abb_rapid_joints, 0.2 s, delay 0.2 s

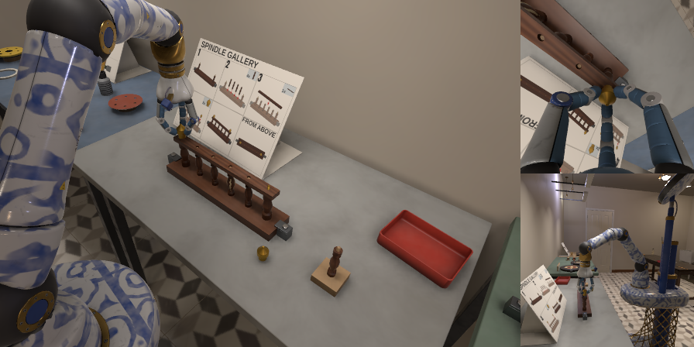R joints -27 37 14 75 -10 68 -65, 508 310 147, 1 -1 -100, -28 96 -2, 20, tips 0 -18 147, 16 10 146, -15 8 146. Torso joints 478. Base. Camera 128 -358 616, 55 54 -64, 72 -70 3
MoveAbsJ [-26.7,37.4,13.6,75.3,-9.8,68.4,-65.1], vmax, fine, tool0;
g_MoveTo 20.3;
Set_thumb [0.0,-18.4,146.7];
Set_index [16.3,9.7,146.1];
Set_middle [-15.1,8.1,146.4];
Set_torso [478.1];
Set_base [0.0,0.0,0.0];

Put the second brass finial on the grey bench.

MoveAbsJ [-18.8,38.9,26.2,75.4,-17.6,69.4,-116.1], vmax, fine, tool0;
g_MoveTo 5.9;
Set_thumb [0.0,-3.3,139.5];
Set_index [-0.4,-2.5,135.9];
Set_middle [5.2,-1.2,134.6];
Set_base [-0.1,0.0,0.0];
